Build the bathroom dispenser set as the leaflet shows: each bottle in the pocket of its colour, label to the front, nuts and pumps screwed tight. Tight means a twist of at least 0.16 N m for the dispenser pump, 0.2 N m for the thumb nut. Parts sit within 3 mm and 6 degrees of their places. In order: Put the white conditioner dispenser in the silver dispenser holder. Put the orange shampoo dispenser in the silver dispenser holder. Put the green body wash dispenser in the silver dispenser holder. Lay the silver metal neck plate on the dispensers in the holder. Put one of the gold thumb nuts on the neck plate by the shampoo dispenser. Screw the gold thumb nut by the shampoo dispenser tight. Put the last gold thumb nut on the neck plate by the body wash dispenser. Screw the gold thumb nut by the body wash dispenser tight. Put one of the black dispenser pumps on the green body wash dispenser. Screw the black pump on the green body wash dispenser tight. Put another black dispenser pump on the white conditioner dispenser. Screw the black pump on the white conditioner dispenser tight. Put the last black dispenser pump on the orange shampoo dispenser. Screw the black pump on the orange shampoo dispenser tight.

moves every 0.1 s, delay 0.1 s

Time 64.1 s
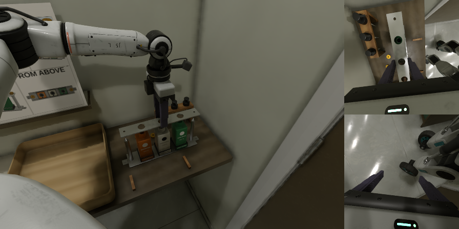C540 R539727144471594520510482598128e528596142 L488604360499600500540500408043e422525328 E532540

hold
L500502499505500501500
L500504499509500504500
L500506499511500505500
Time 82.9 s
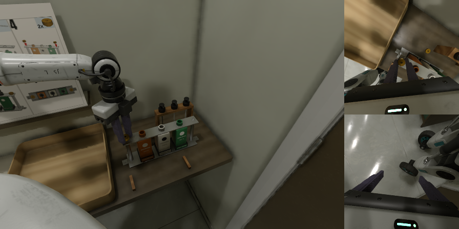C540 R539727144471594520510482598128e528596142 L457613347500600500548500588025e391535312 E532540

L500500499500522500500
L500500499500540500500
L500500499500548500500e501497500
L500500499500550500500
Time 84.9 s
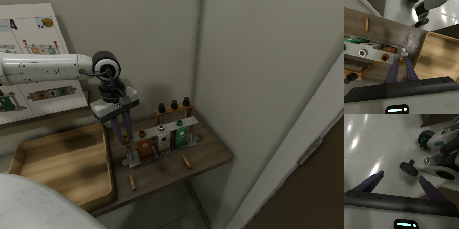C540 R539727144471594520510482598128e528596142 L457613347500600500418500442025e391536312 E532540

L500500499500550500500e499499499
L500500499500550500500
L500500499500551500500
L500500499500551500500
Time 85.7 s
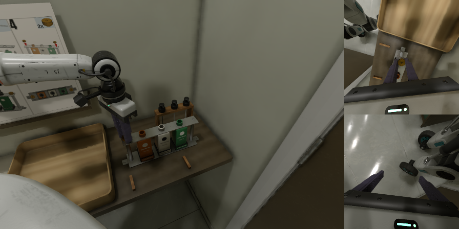C540 R539727144471594520510482598128e528596142 L457613347500600500429500571025e391535312 E532540

hold
hold
L500500499500500500513
hold
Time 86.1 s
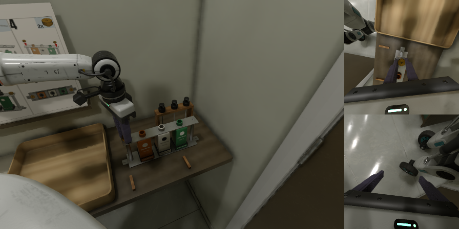C540 R539727144471594520510482598128e528596142 L457613347500600500431500572025e391535312 E532540

hold
hold
hold
hold
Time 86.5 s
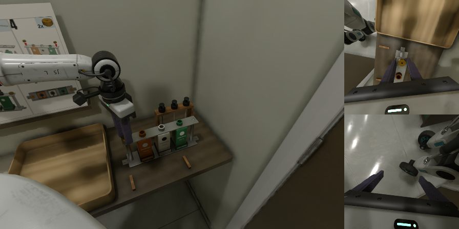C540 R539727144471594520510482598128e528596142 L457613347500600500431500572038e391535312 E532540

L500500501500488500500
L500500501500468500500
L500500500500454500500
L500500500500450500500e499498499
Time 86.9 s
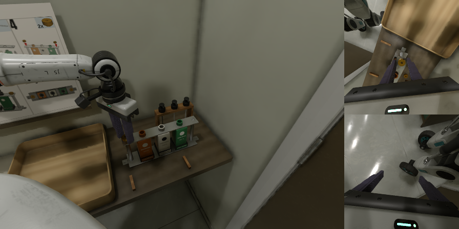C540 R539727144471594520510482598128e528596142 L457613347500600500407500537038e391536312 E532540

L500500500500450500500
L500499500500450500500
L500500500500450500500
L500500500500450500500e500499500
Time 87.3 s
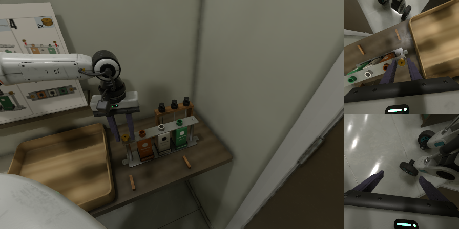C540 R539727144471594520510482598128e527596142 L457613347500600500407500462038e391535312 E532540

L500500500500450500500
L500500500500450499500
L500500500500450499500
L500500500500450500500e499497499
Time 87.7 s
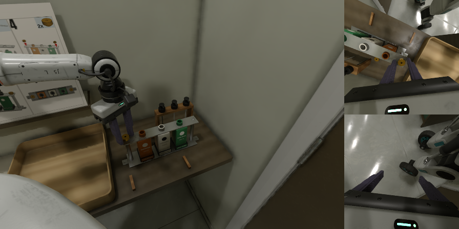C540 R539727144471594520510482598128e528596142 L457613347500600500460500409038e391536312 E532540

L500500500500449500500
L500500500500449500500
L500501500500450500500
L500500500500450500500
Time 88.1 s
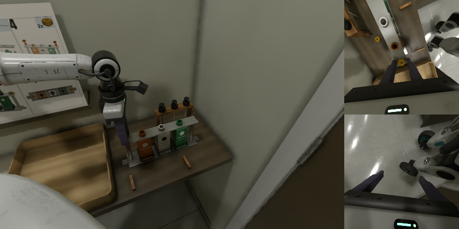C540 R539727144471594520510482598128e528596142 L457613347500600500535500406038e391535312 E532540

L500500500500450500500e499498499
L500500500500450500500
L500499500500450500500
L500500500500450500500
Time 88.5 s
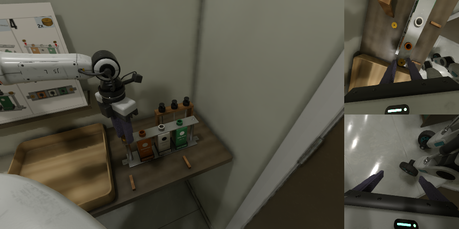C540 R539727144471594520510482598128e527596142 L457613347500600500590500457038e391535312 E532540

L500500500500450500500
L500500500500450500500e502497501
L500500500500450500500
L500500500500450500500
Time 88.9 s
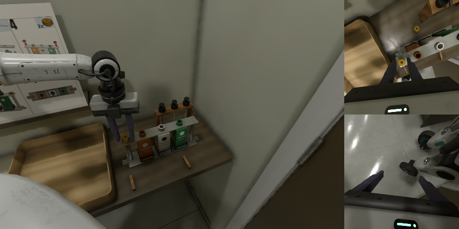C540 R539727144471594520510482598128e528596142 L457613347500600500595500532038e391535312 E532540

L500501500500450500500
L500500500500450500500
L500500500500461500500
L500500500500482500500
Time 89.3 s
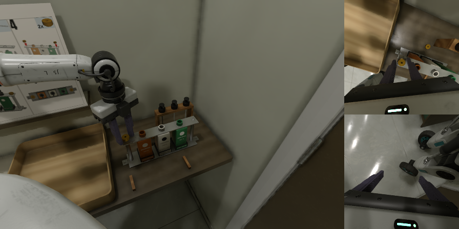C540 R539727144471594520510482598128e528596142 L457613347500600500551500586038e391536311 E532540

hold
hold
L500500500500500500462
hold
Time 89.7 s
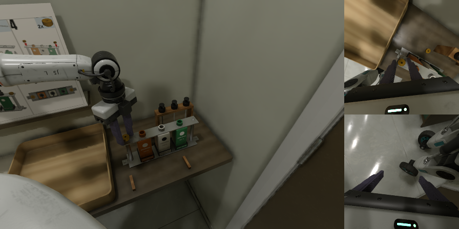C540 R539727144471594520510482598128e528596142 L457613347500600500548500588038e391536311 E532540

hold
hold
hold
hold
